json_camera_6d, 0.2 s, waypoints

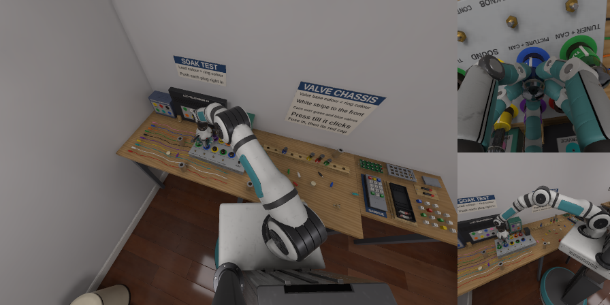R -159 -70 1057, 0 55 84, -2 -84 55, 21, tips 0 -19 146, 17 -6 146, 11 15 146, -11 14 146, -18 -6 146. Base. Camera 951, 0 -55 -84
{"arm": {"position": [-0.159, -0.070, 1.057], "rotation": [-1.000, 0.013, -0.008, -0.015, -0.836, 0.548], "gripper": 0.021, "thumb": [0.000, -0.019, 0.146], "index": [0.017, -0.006, 0.146], "middle": [0.011, 0.015, 0.146], "ring": [-0.011, 0.014, 0.146], "little": [-0.018, -0.006, 0.146]}, "base": [0.000, 0.000, 0.000]}

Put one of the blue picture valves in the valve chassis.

{"arm": {"position": [-0.158, -0.072, 1.055], "rotation": [-1.000, 0.013, -0.009, -0.016, -0.838, 0.546], "gripper": 0.006, "thumb": [0.000, -0.009, 0.141], "index": [0.002, -0.001, 0.138], "middle": [0.002, 0.002, 0.138], "ring": [-0.001, 0.002, 0.138], "little": [-0.003, -0.001, 0.138]}, "base": [0.000, 0.000, 0.000]}
